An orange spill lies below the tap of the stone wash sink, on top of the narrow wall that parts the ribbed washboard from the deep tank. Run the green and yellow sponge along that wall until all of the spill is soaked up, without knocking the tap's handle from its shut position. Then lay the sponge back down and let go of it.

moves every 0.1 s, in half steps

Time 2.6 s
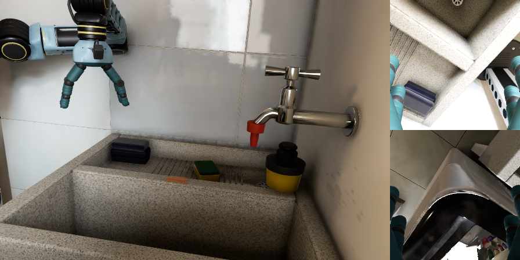C517 R368523350500600500590500544111t519434631i519566631m481566631r481434631e292481356 L442534412500600500410500456112t519566631i519434631m481434631r481566631e432498485

R496498501 L498498502
R496496501 L496494501
R496486501e504488501 L496484501e500484498
R498470502e504472501 L496470501e500468498
R498452502e504454501 L498452502e500450498
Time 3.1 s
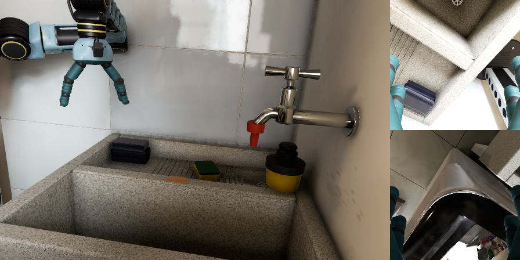C517 R368521349500600500590500544111t519434631i519566631m481566631r481434631e292479356 L442532412500600500410500456112t519566631i519434631m481434631r481566631e432497485

R496438501e504442503 L498438502e500438498
R496428501e503436505 L496428501e501434496
R496426501e503436505 L496426501e501434496
R496432501e504438503 L496430501e501436496
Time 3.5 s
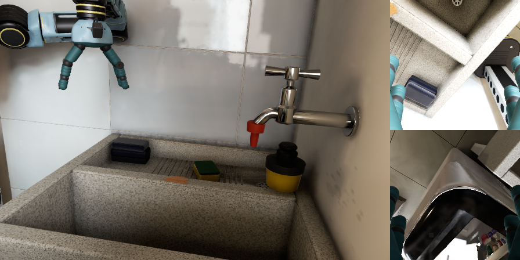C517 R367511350500600500590500544111t519434631i519566631m481566631r481434631e292470356 L442522412500600500410500456112t519566631i519434631m481434631r481566631e432487485

R498436502e504440501 L498436502e500436498
R498438502e504440501 L498436502e500436498
R498436502e504438501 L498436502e500434498
R496434501e502436502 L496432501e500432498
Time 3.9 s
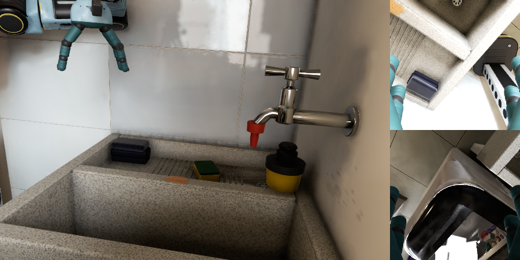C517 R368502350500600500590500544111t519434631i519566631m481566631r481434631e292461356 L442512412500600500410500456112t519566631i519434631m481434631r481566631e432478485

R496436501e502438502 L496436501e500436498
R496438501e502440502 L496438501e500436498
R496442501e502444500 L496442501e500440498
R496450501e502446498 L498450502e500442500
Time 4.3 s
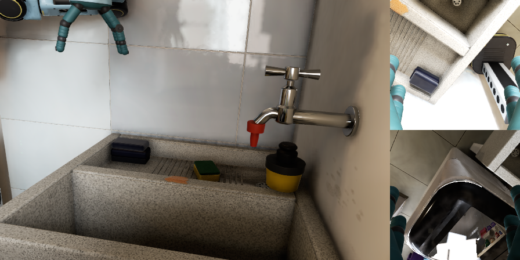C517 R368492350500600500590500544111t519434631i519566631m481566631r481434631e292451356 L442503412500600500410500456112t519566631i519434631m481434631r481566631e432468485

R496466501e500458498 L498464502e500456500
Re502476498
L496490501
hold
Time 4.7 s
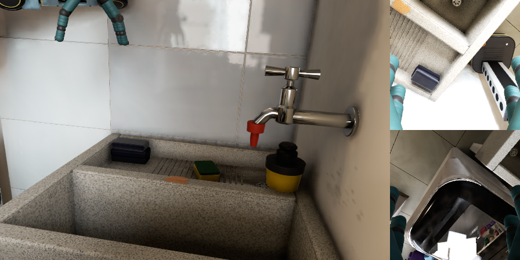C517 R367488350500600500590500544111t519434631i519566631m481566631r481434631e292446356 L442499412500600500410500456112t519566631i519434631m481434631r481566631e432463485

hold
hold
L516510501498492498500t500497501i500504502m500504502r500496502
L541526499498484498500t500488504i500519505m500519505r500481505
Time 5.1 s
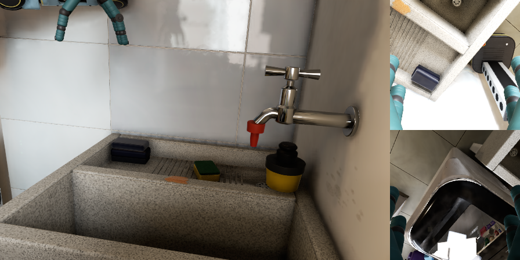C517 R368488349500600500590500544111t519434631i519566631m481566631r481434631e292446356 L443499412500600500410500456112t519566631i519435631m481435631r481566631e432463485

L573548499496472497500t500496501i500506502m500506502r500494502
L597564501495464495500t500487503i500521504m500521504r500479504
R498498502 L613576504493458495500t500503498i500494497m500494497r500506497
L618582511491454492500t500495501i500508501m500508501r500492501
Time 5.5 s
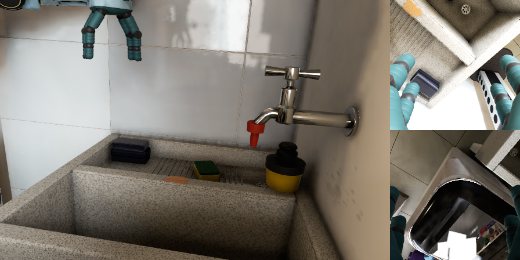C517 R368488349500600500590500544111t519434631i519566631m481566631r481434631e292446356 L456507411501600498419500442089t519555634i519450635m481450635r481550635e432464485

L619586517490452490500t500507497i500488496m500488496r500512496
L615588525490452488500t500494501i500508501m500508501r500492501
L612590530490452486500t500505498i500492497m500492497r500508497
L611592538491452484500i500493497m500493497r500507497e505514493
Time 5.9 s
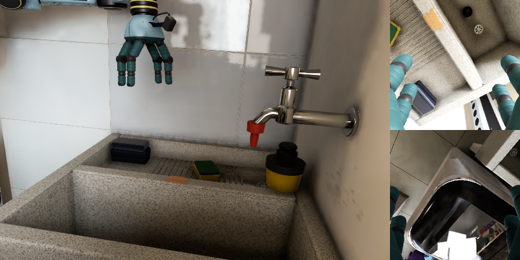C517 R368488350500600500590500544111t519434631i519566631m481566631r481434631e292446356 L474521414506600494436499423092t519556633i519447634m481447634r481553634e433466484

L608594546491450482500t500506498e505516493
L604596553491452480500e505518493
L599596560490452478500e503516494
Re506502501 L594596567490452476500e501518494
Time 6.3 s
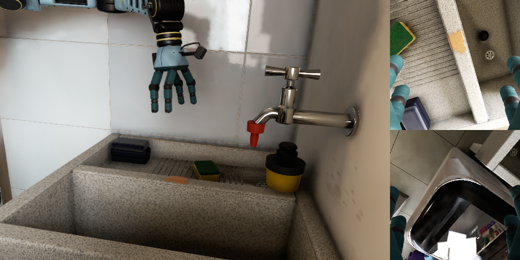C517 R368488350500600500590500544111t519434631i519566631m481566631r481434631e292446356 L491536421516598493457500410107t519562631i519439631m481439631r481561631e433468483

L586596576490452474500
L579596581493454472500
L572594588493454470500
L565592591495456469500
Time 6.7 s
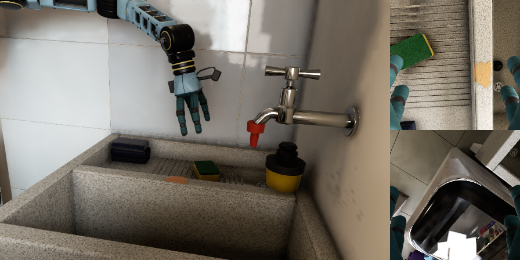C517 R368488350500600500590500544111t519434631i519566631m481566631r481434631e292446356 L504551432530595495481500402107t519562631i519438631m481438631r481562631e433471482

L556590595496456465500
L548588598498458463500e500528488
L537584598499460461500e498532489
L529578599501464460500
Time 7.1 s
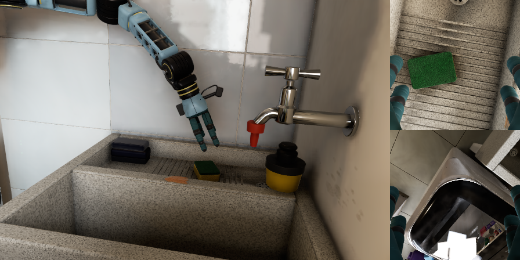C517 R368488350500600500590500544111t519434631i519566631m481566631r481434631e292446356 L513565447547588502504501400107t519562631i519438631m481438631r481562631e433474481

L519568589503468462500
L509556575504474468500
L501536549502484478500
hold
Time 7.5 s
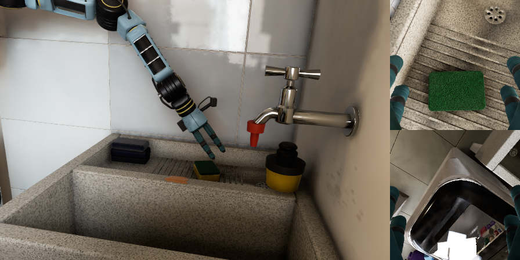C517 R368488350500600500590500544111t519434631i519566631m481566631r481434631e292446356 L516574459560579512519500402107t519562631i519438631m481438631r481562631e433478479

hold
hold
L495498503500500498500
hold
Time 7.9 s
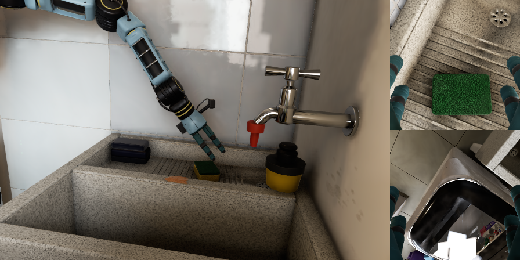C517 R368488350500600500590500544111t519434631i519566631m481566631r481434631e292446356 L516575460562577513520500402107t519562631i519438631m481438631r481562631e433479479

hold
hold
L495510493501500494500
L492524486502498486500
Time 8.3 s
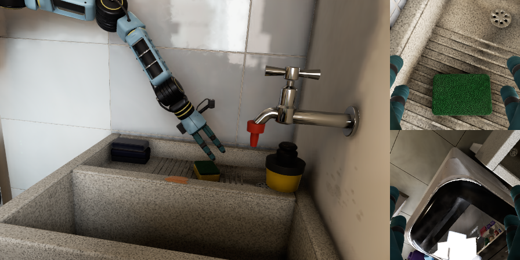C517 R368488350500600500590500544111t519434631i519566631m481566631r481434631e292446356 L516576460563577513520500402107t519562631i519438631m481438631r481562631e433479479

L491540482504498480500
L491548480504500478500
L491552484504500480500
L492552490503500484500
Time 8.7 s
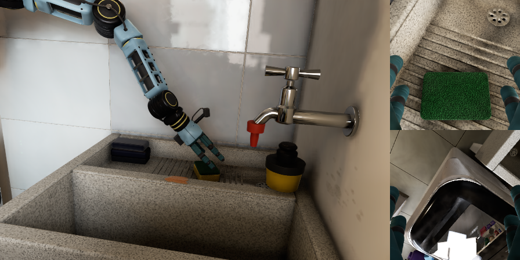C517 R368488349500600500590500544111t519434631i519566631m481566631r481434631e292446356 L516583457570570515520500402107t519562631i519438631m481438631r481562631e433485472

L491548496502500488500
L492542499501500492500
L494528499501500494500
hold
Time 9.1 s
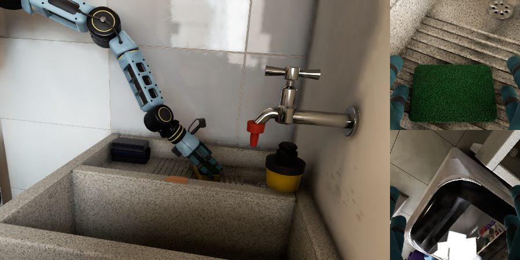C517 R368488350500600500590500544111t519434631i519566631m481566631r481434631e292446356 L515590457573566515521500402107t519562631i519438631m481438631r481562631e431492467

L496504499
L496500501
hold
hold
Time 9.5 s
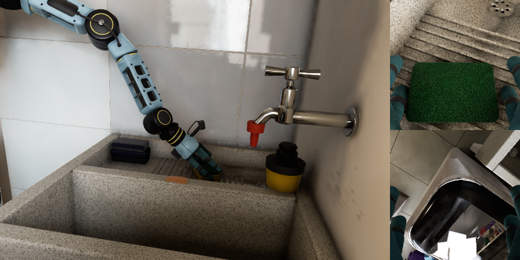C517 R368488350500600500590500544111t519434631i519566631m481566631r481434631e292446356 L515591457574566515521500402107t519562631i519438631m481438631r481562631e431493466

hold
hold
L496494501
L493494503
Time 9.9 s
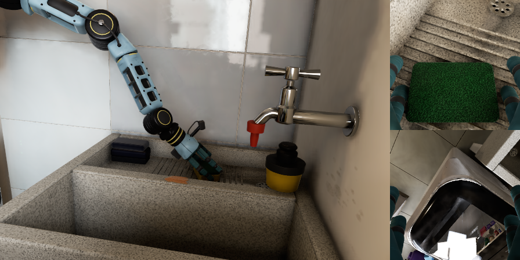C517 R368488350500600500590500544111t519434631i519566631m481566631r481434631e292446356 L515591457574566515521500402107t519562631i519438631m481438631r481562631e431493466

hold
hold
hold
L496496501
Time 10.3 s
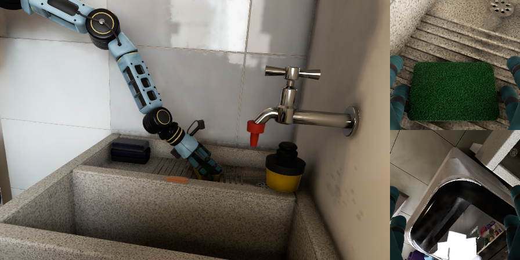C517 R368488350500600500590500544111t519434631i519566631m481566631r481434631e292446356 L515590457574566515521500402107t519562631i519438631m481438631r481562631e431493466

hold
hold
Lt500491500i500510500m500510500r500490500
Lt500488500i500512500m500512500r500487500
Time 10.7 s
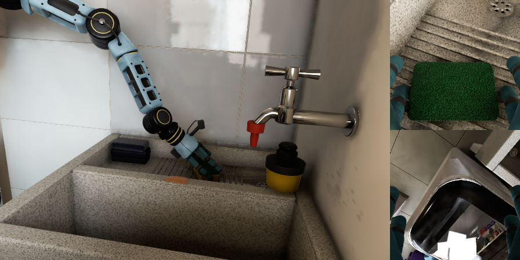C517 R368488350500600500590500544111t519434631i519566631m481566631r481434631e292446356 L515590457574566515521500402103t519560631i519440631m481440631r481560631e431492466

Lt500489500i500512500m500512500r500488500
Lt500495500i500503500m500503500r500497500
Lt500491501i500515501m500516501r500484501
Lt500496500i500505500m500506500r500494500
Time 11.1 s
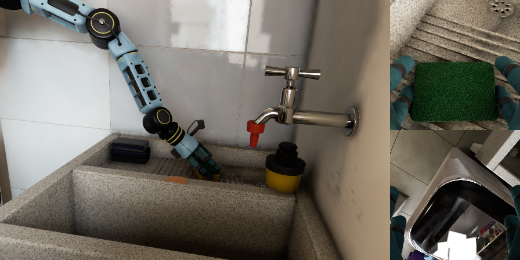C517 R368488350500600500590500544111t519434631i519566631m481566631r481434631e292446356 L515590457574566515521500402080t519548632i519452631m481449631r481551631e431492466

Lt500497500
Lt500494499i500509499m500512500r500488500
Lt500500499i500499499m500503500r500497500
Lt500495500i500510500m500512501r500488501
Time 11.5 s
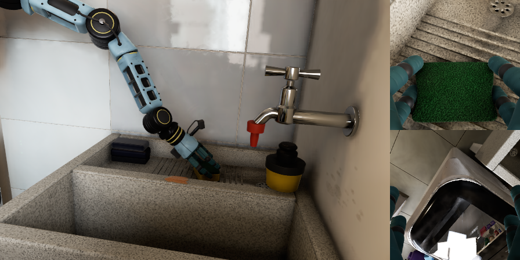C517 R368488350500600500590500544111t519434631i519566631m481566631r481434631e292446356 L515590457574566515521500402065t519542631i519460631m481453631r481547631e431492466

L496490499t500503500i500495500m500503500r500498500
L492474497500496500500r500497500
L486454489500492500500m500503500r500497500
L472438477500488500500m500505500
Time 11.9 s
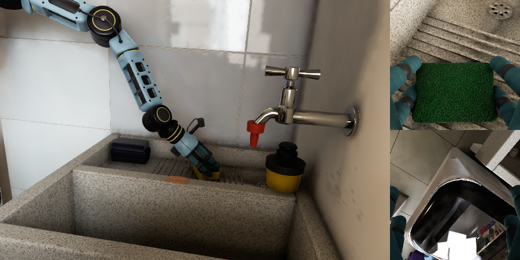C517 R368488350500600500590500544111t519434631i519566631m481566631r481434631e292446356 L514588456574566517522500402071t519544631i519457631m481452631r481548631e432490468

L458428464500486500500r500495500
L442428451500484500500m500506500r500494500
L430430439500484500500m500506500
L419438429500484500500m500507500r500494500
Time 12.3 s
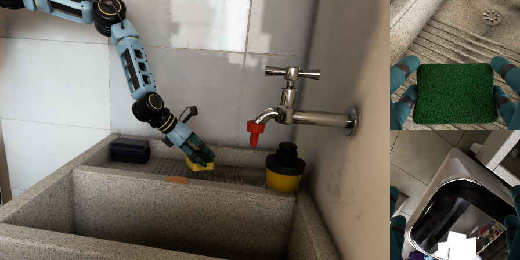C517 R368488350500600500590500544111t519434631i519566631m481566631r481434631e292446356 L507577450572566522530500405073t519544631i519455631m481453631r481547631e434482474

L412446421502484500500r500493500
L407454416502486500500
L403464416502486500500m500507501r500493501
L402472413500486498500
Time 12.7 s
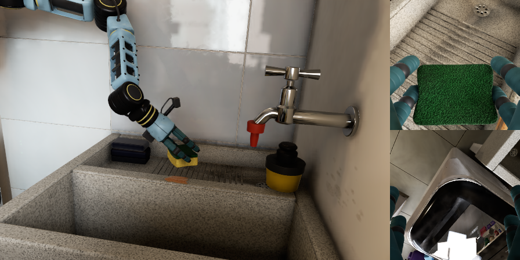C517 R368488350500600500590500544111t519434631i519566631m481566631r481434631e292446356 L494570438570566528537500407073t519545631i519455631m481454631r481546631e434480473

L402482413500486498500m500507501
L404492414500486500500
L412502421500488500500r500493500
L426512436500490500500e495520428
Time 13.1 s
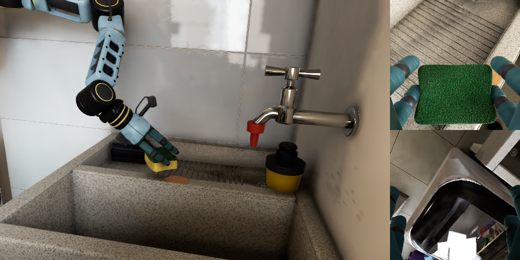C517 R368488350500600500590500544111t519434631i519566631m481566631r481434631e292446356 L480568425568565533543500410073t519545631i519455631m481455631r481545631e434482464

L443516453500492500500
L466512474500494500500
L482504489
hold
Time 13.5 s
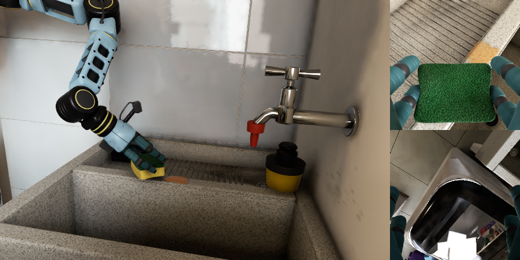C517 R368488349500600500590500544111t519434631i519566631m481566631r481434631e292446356 L473570419567565535547500412073t519545631i519455631m481455631r481545631e434484457

hold
hold
hold
L506508499m500507500
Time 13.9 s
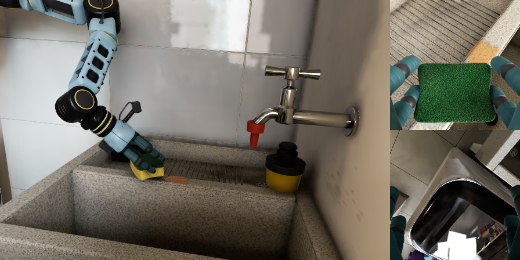C517 R368488350500600500590500544111t519434631i519566631m481566631r481434631e292446356 L473570419567565536547500412073t519545631i519455631m481455631r481545631e434484457

L514518499
L527526499
L537526496
L552518493
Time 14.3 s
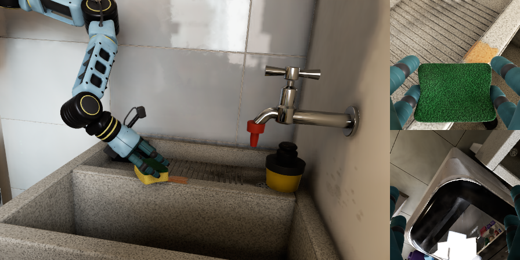C517 R368488350500600500590500544111t519434631i519566631m481566631r481434631e292446356 L477574418567565536547500412073t519545631i519455631m481455631r481545631e433486455

L563510491
L575504489
L583502488m500507500
L586500487
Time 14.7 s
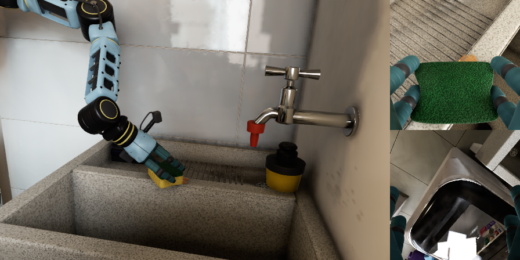C517 R367488350500600500590500544111t519434631i519566631m481566631r481434631e292446356 L487575417566566536547501412073t519545631i519455631m481455631r481544631e431488451

L585498489
L577496491
L567496498496500499500
L554494506484494501500
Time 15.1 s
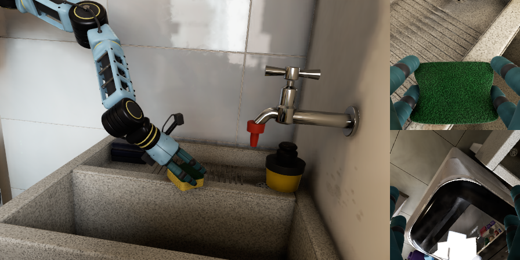C517 R368488350500600500590500544111t519434631i519566631m481566631r481434631e292446356 L500575415566566536547501412073t519545631i519455631m481455631r481544631e429491445

L544494516471488503500m500508500r500495500
L535494522460482505500
L528496527456478508500
L523496529454478510500
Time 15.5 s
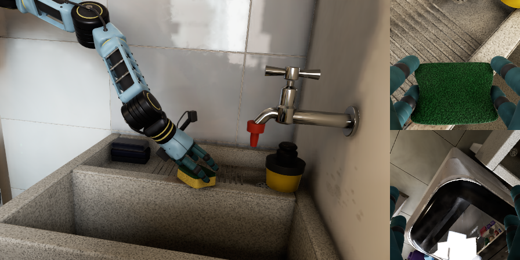C517 R368488350500600500590500544111t519434631i519566631m481566631r481434631e292446356 L506575417561573529555488417073t519545631i519455631m481455631r481545631e430491448

L519498528453478512500
L515500527455478514500
L512502526454478516500
L506504525454480518500r500493501
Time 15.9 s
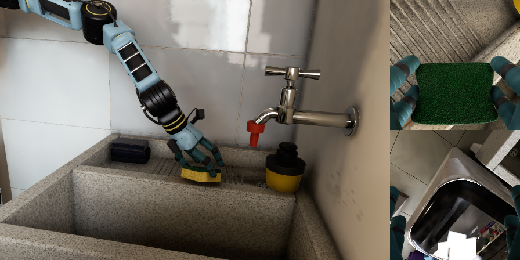C517 R368488350500600500590500544111t519434631i519566631m481566631r481434631e292446356 L509576421553583517565473429073t519545631i519455631m481455631r481545631e432488456

L502506525454480518500
L496508522454482520500
L493510519456482521500r500493500
L489512516455482523500
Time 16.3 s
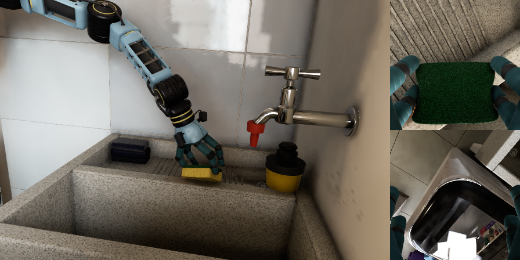C517 R368488350500600500590500544111t519434631i519566631m481566631r481434631e292446356 L509577424542591501575466444073t519545631i519455631m481456631r481546631e433487463

L485512516455484523500r500492500
L481512515455484525500
L477510514455486525500
L471510513457486525500
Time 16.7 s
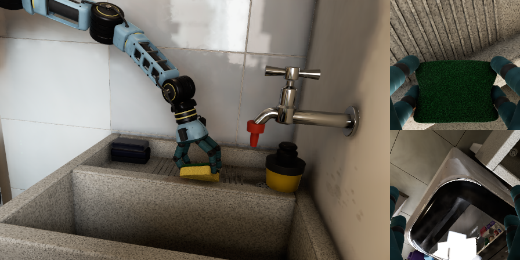C517 R368488350500600500590500544111t519434631i519566631m481566631r481434631e292446356 L507580426531593483584464459073t519545631i519455631m481456631r481546631e433488468

L466508510459488527500
L455504510471486527500m500506501r500491500
L443500510485486530500
L431498510494484532500
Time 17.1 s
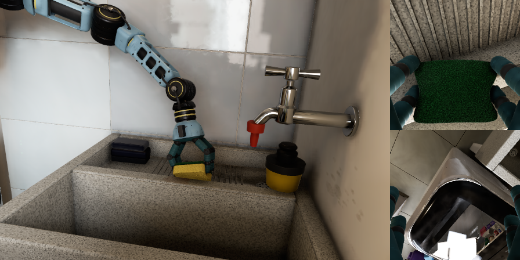C517 R368488350500600500590500544111t519434631i519566631m481566631r481434631e292446356 L501581427520593469591471471073t519545631i519455631m481456631r481545631e432488474

L423498511500486533500m500505500
L419498512504486533500r500491500
L418496514506486534500
L422492515512484533500
